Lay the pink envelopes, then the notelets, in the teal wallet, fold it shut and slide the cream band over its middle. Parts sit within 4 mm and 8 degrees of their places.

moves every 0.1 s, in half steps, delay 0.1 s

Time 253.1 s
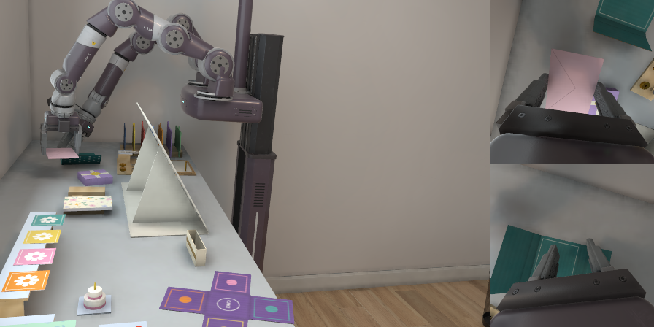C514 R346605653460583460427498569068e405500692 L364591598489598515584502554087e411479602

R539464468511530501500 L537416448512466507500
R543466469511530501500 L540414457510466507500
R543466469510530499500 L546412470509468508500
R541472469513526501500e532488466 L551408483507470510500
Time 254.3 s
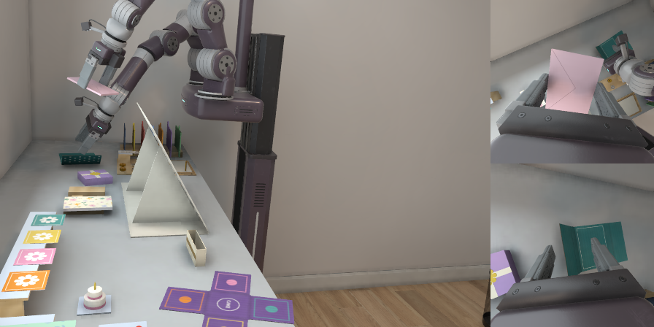C514 R367595632445583507460466585070e429501671 L395534583456589514530500595087e460436608

L513476502502494501500
L504490501
hold
hold
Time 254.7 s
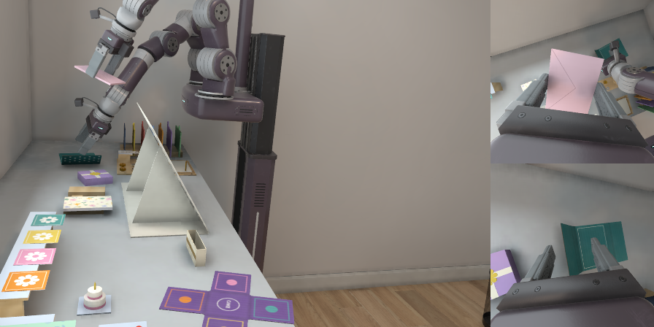C514 R367595632445583507460466585070e429501670 L398527582453588512524499597087e467434612

R503498503
hold
hold
hold
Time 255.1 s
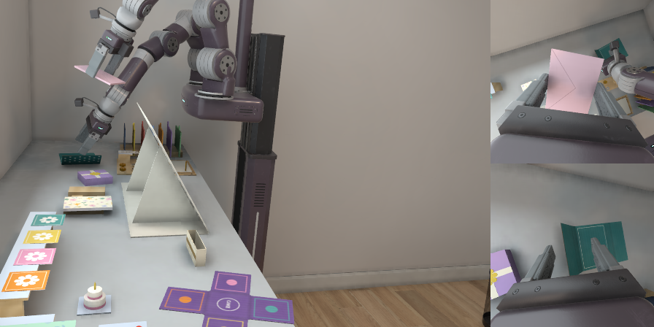C514 R368595632445583507460466585070e429501670 L398527582453588512524499597087e467434612

L501498504
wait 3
R499504504
R498512509
R498524515
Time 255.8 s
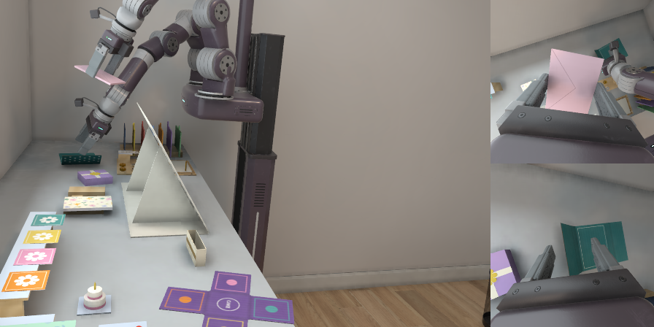C514 R367595632445583507460466585070e429501670 L398527583453588512524499597087e467434612

R495534520
R495536520
R497532518500500500486
R499520511
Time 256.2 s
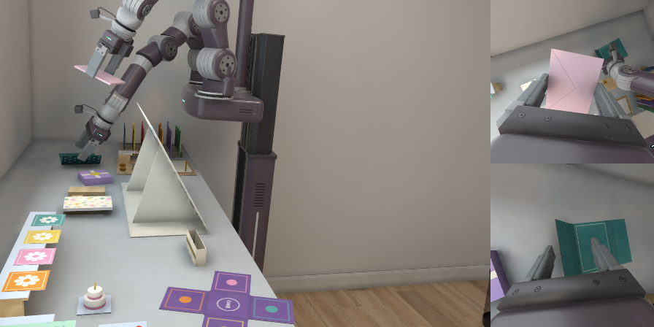C514 R366602636445583507460466585070e427506671 L398527583453588512524499597087e467434612

R500510506
hold
hold
R502498501500500500484
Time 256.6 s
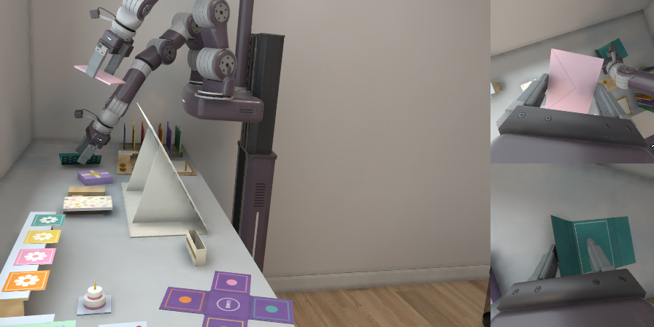C514 R366605637445583507460466585056e427508671 L398527583453588512524499597087e467434612

hold
R501498502500500500486
R501496504
R501496504
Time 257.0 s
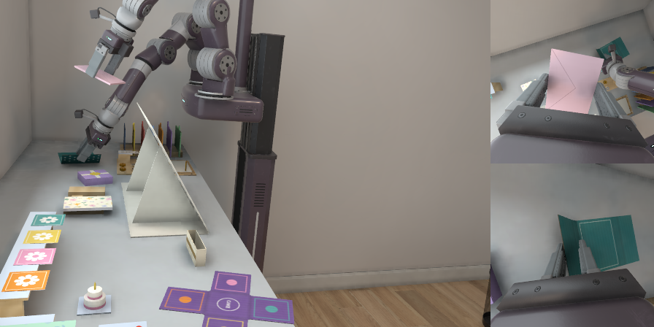C514 R366605637445583507460466585026e427508671 L398527583453588512524499597087e467434612

hold
R501498504500500500488
hold
hold
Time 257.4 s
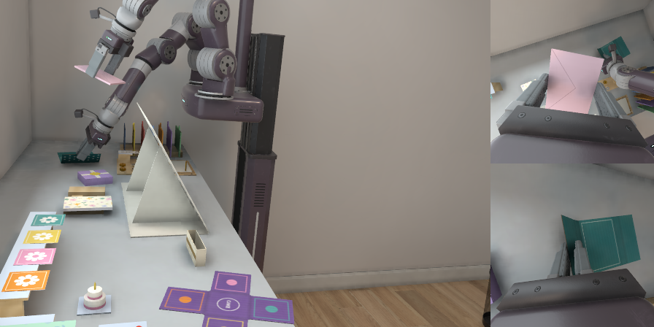C514 R366605637445583508460466585014e427508671 L398527583453588512524499597087e467434612

hold
R502498501500500500496
hold
R501498502500500500497
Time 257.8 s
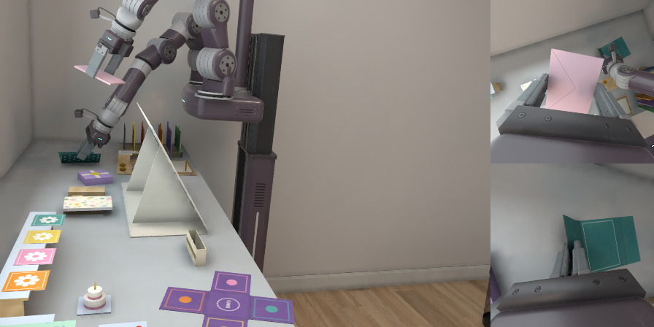C514 R366605637445583508460466585010e427508671 L398527583453588512524499597087e467434612

hold
R501500502498500501497
hold
hold
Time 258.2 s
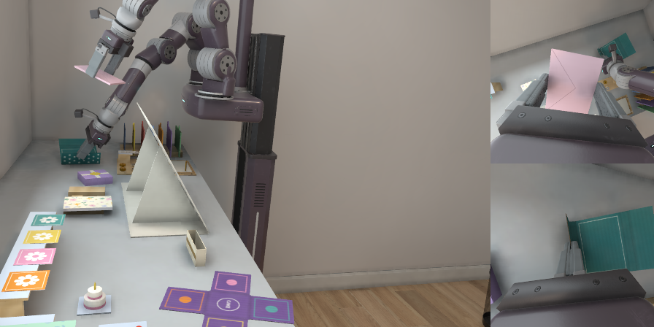C514 R366605637445583507460466585000e427508671 L398527583453588512524499597087e467434612

hold
hold
hold
R501496502
R501492502
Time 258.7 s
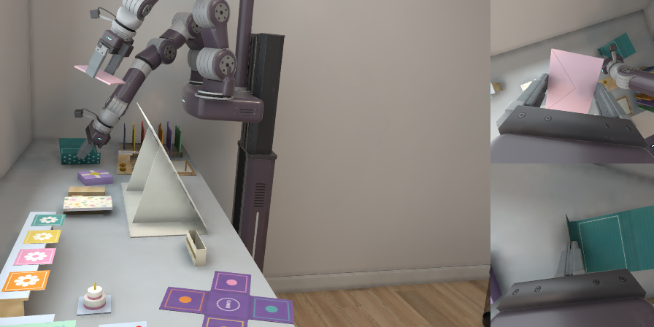C514 R366605637445583507460466585000e427508671 L398527583453588512524499597087e467434612

R502484501
R502478501
R501472502
R501468502
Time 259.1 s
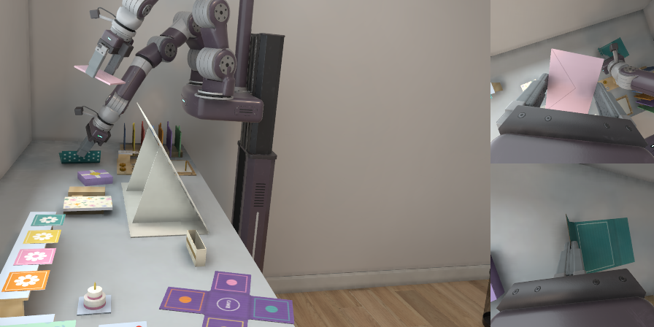C514 R366602637445583507460466585000e427505672 L398527583453588512524499597087e467434612

R503464503
R503458503501500502500
R505448503
R507440502501498502500
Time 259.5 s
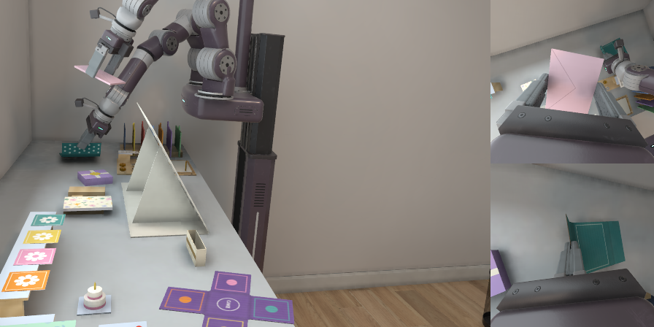C514 R366595637444583507460466585000e428499673 L398527583453588512524499597087e467434612

R507436502499498502500
R507438504499500502500
R507440504
R507446504501500502500
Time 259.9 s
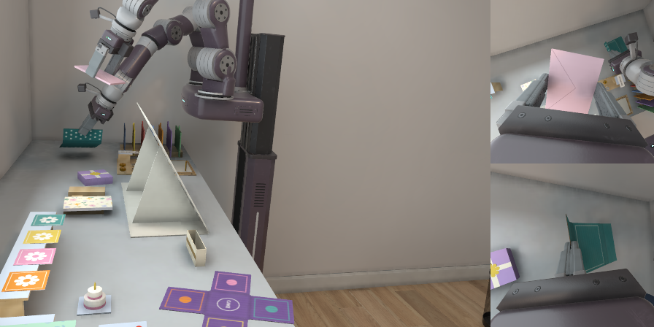C514 R367582637443582506460466585000e431489676 L398527583453588512524499597087e467434612

R505464503
R503480503e507494509
hold
hold
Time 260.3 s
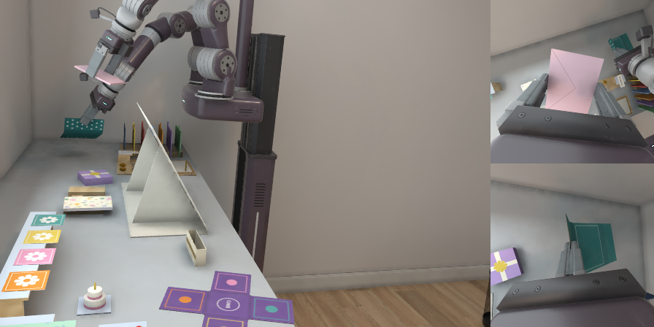C514 R368574638442581506460466585000e433484678 L398527583453588512524499597087e467434612

hold
hold
hold
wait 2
R502492501
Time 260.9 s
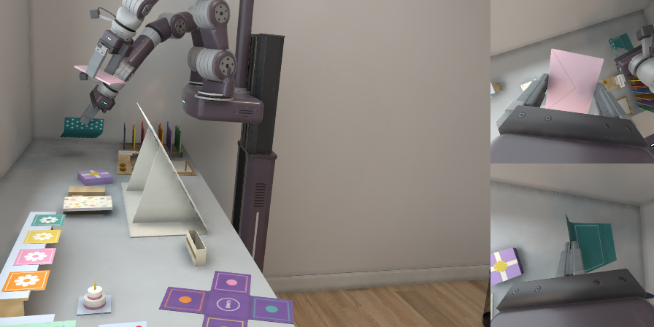C514 R368574638442581506460466585000e434485678 L398527583453588512524499597087e467435612

R504484501
R506466500502504501500
R511448501504506501500
R518436499504508501500
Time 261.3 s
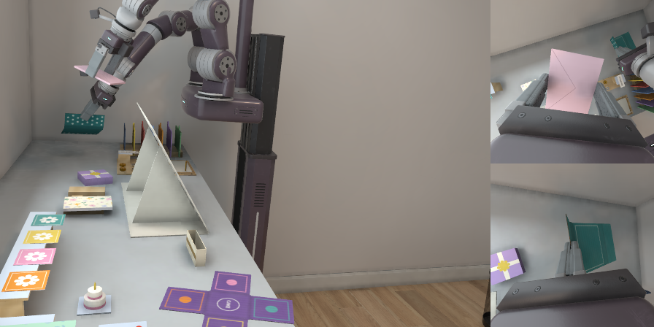C514 R369569637442581508462464585000e434483679 L398527583453588512524499597087e467435612

R527432499506510500500
R542436500506512500500
R553446503506514500500
R556456505504514501500
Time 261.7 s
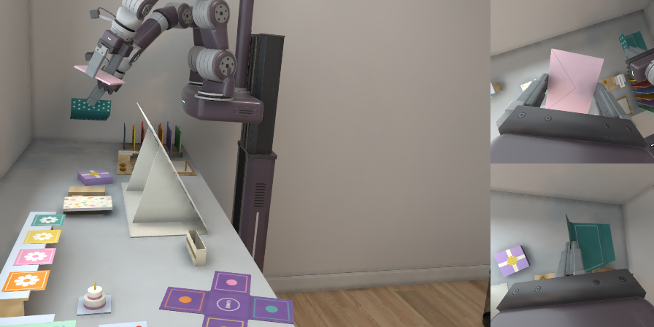C514 R376555637442580515468461586000e439475679 L398527583453588512524499597087e467435612

R551464504504512499500
R537478504504508499500
R520490503502504499500
R507496502
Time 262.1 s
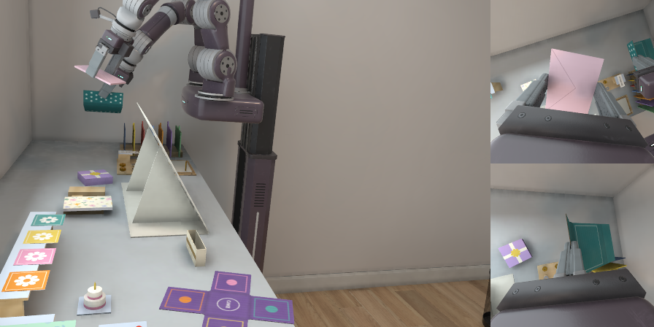C514 R385549637443580521474458587000e443471680 L398527583453588512524499597087e467435612

hold
R501498504
hold
B499500500
B492501501
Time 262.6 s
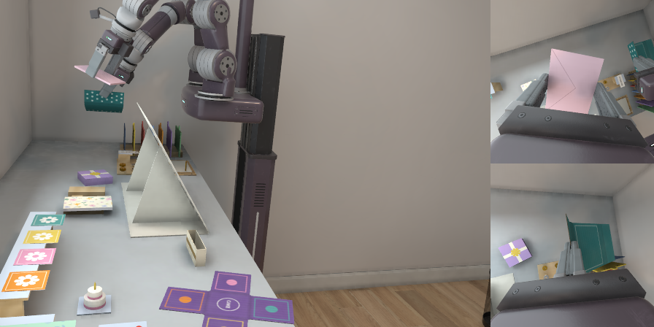C514 R385549637444580522475458587000e444471680 L398527583453588512524499597087e467435612

B480504502
B466507503
B454509504
B446510504
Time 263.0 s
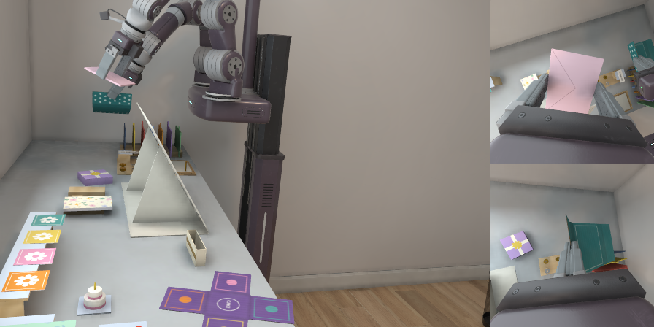C514 R395549637444580521474459587000e452471680 L408527582454588512524499597087e476435612

B442511505
B443511505
L494500502 B448510504
B456508504
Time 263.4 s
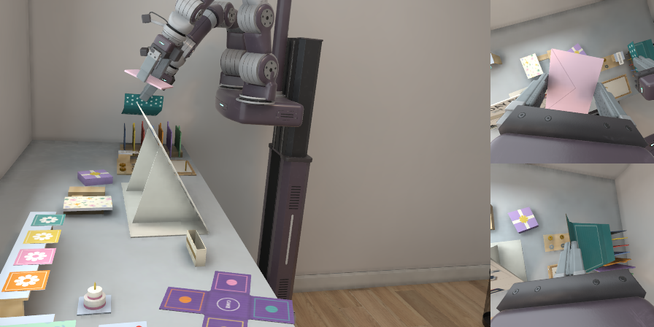C514 R420548636443580521473458587000e477471679 L434527582453587511522499598087e501435612

B466506503
B480504502
B492503501
B495509501
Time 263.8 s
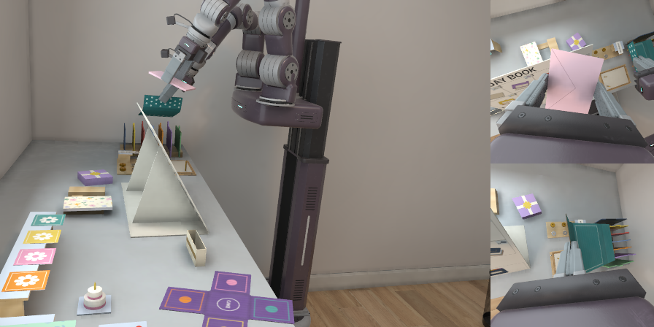C514 R436548636443579520472458587000e492471680 L451526582452587511521500598087e517435613

B490521503
B483533505
B477543506
B473550507
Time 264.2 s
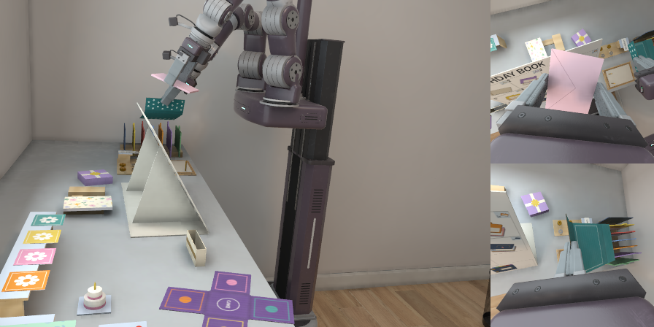C514 R441549627443580519471459586000e498471672 L457527572453588510520500598087e524435606

B471554508
B471554508
B473551507
B476545506
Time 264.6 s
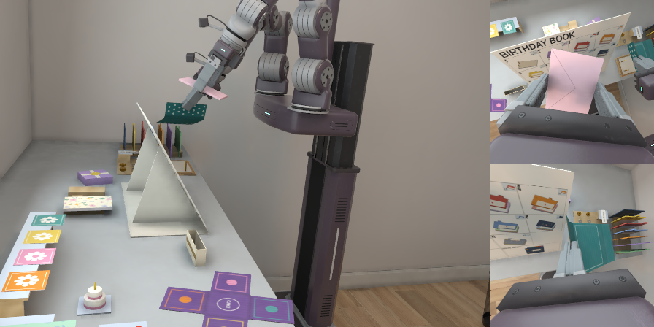C514 R462549604442580518469458585000e515471652 L478527550452587509518499598087e542435586

B480537505
B486526504
B492514503
hold
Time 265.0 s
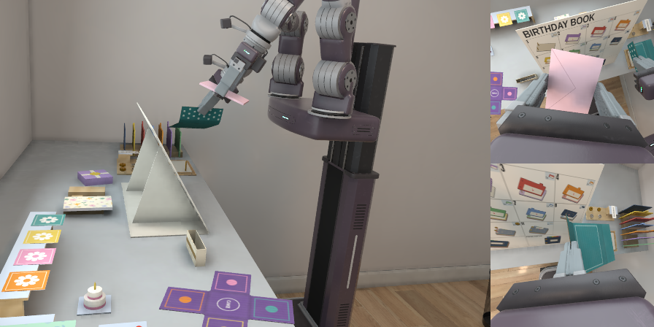C514 R474549590442579517468458585000e528471638 L491527537452587509517499599087e556435573

hold
hold
hold
hold
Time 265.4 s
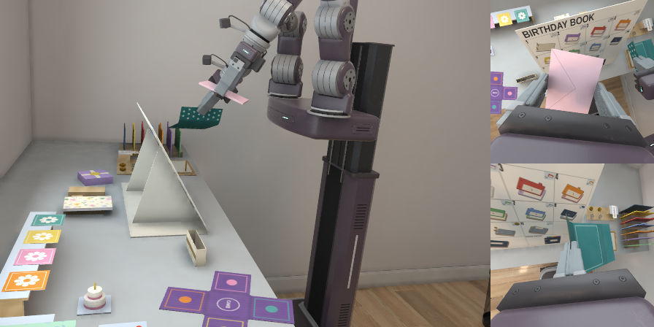C514 R473549591442580517468459585000e529471637 L490527538453588508517500599087e557435572

hold
hold
hold
hold
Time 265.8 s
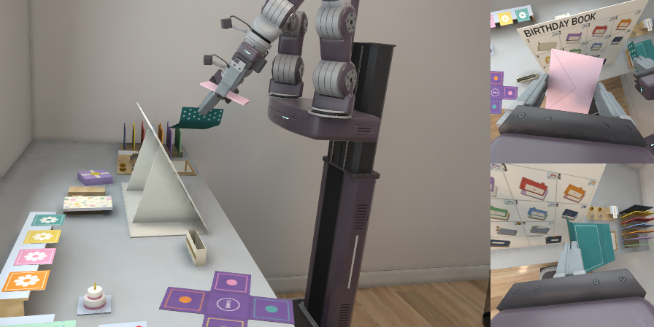C514 R474549590442580517468458585000e529471637 L491527537452588509516499599087e557435572

hold
R504504501
R507512502
R512530505502502499500
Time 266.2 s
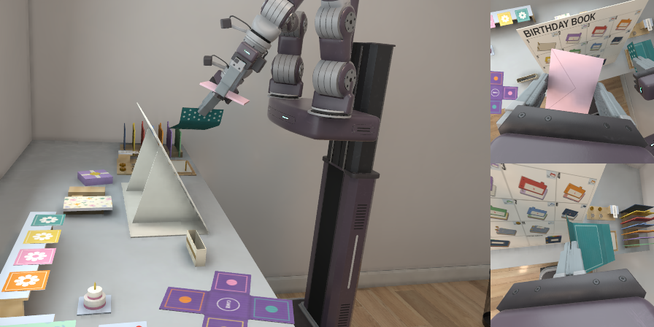C514 R474550590442580517468458585000e529471637 L491527537452588509517499599087e557435572

R518548505502504501500
R524564505502506501500
R528574504502506501500
R526574505502504501500
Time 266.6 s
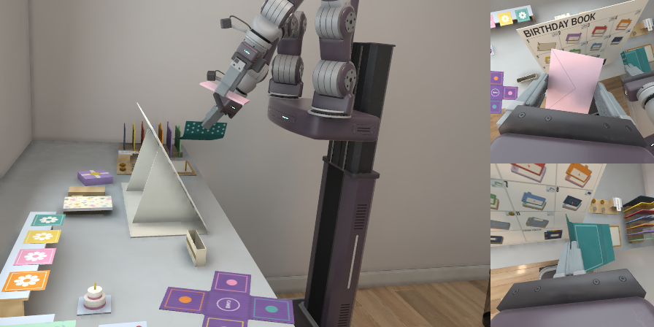C514 R478561591442579521471456585000e529476633 L491527537452588508516499599087e557435572

R522568504502504501500
R518564503502502499500
R515560500
R513558501502498499500
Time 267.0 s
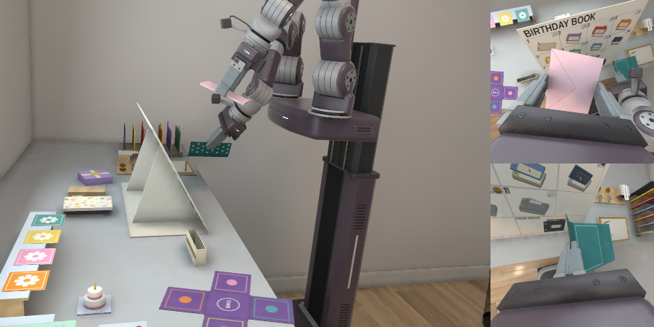C514 R482576591442578524474454585000e530485627 L491527537452588508516499599087e557435572

R511554501
R511548501
R511542501501500502500
R506528500
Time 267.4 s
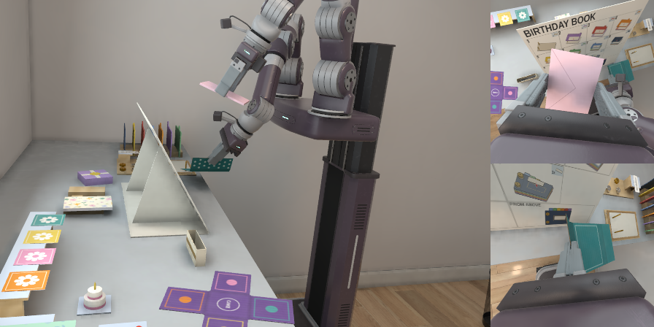C514 R484588591442577525473453584000e530493623 L491527537452588508516499599087e557435572

R504512501
R502502501
hold
hold
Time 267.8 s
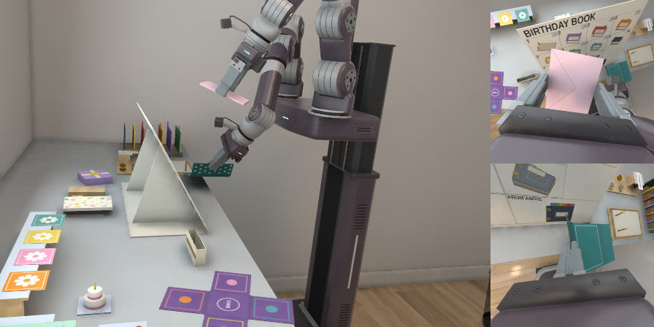C514 R485591591441577525474452584000e530496622 L491527537452588509517499599087e557435572

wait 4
R501502502502500499500
R500508500504500501500
R499516496507500502500
R498524494509498502500
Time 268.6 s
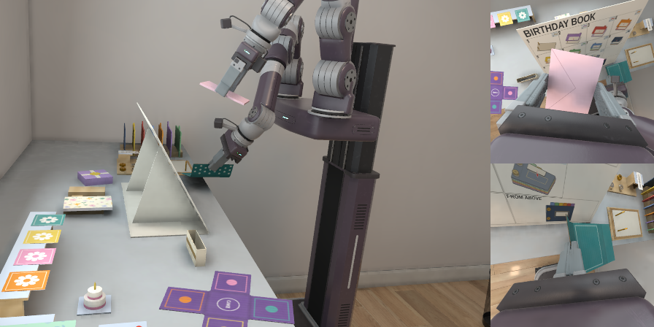C514 R485591590441576526474451583000e530497621 L491527537452588508516499599087e557435572

R498528494509498504500
R498528494509500504500
R497524497507500504500
R498520499507498502500e500536492 Le498500501
